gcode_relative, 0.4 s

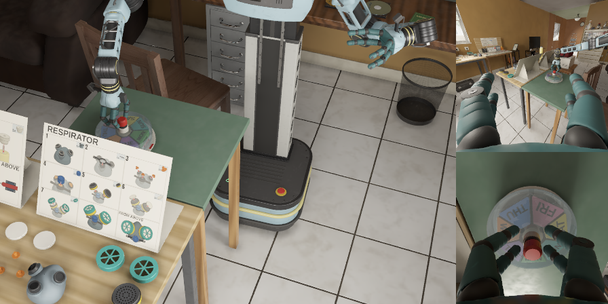R 495 -413 100, -1 0 -100, -99 12 1, 38, tips 19 -27 131, 19 27 131, -19 27 131, -19 -27 131. L 290 349 396, 58 -81 -7, -81 -58 -2, 112, tips 19 66 131, 19 -66 131, -19 -66 131, -19 66 131. Base. Camera 1819 370 1451, -67 -20 -71, -28 96 0

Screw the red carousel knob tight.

T1 G91 G1 X-2.9 Y0.9 Z0.0 A0.1 B-0.6 C-6.9 S13.5
T1 M100 (thumb) 0.0 13.1 0.1
T1 M100 (index) 0.0 -12.8 0.0
T1 M100 (middle) 0.0 -13.5 -0.1
T1 M100 (ring) 0.0 13.4 0.1
